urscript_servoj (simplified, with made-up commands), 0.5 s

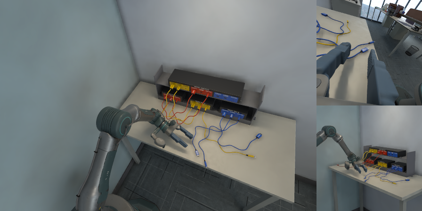R joints 2 50 96 -65 82 -33, 540 -239 52, -29 -89 -34, -95 31 0, 48. Torso joints 26. Base. Camera 125 -372 945, 54 34 -77, 38 -91 -13
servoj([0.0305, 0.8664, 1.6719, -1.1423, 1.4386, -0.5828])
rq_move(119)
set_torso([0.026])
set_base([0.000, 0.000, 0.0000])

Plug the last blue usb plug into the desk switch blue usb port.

servoj([0.1073, 0.9056, 1.6853, -1.2109, 1.3911, -0.5400])
rq_move(152)
set_base([0.000, 0.000, 0.0001])
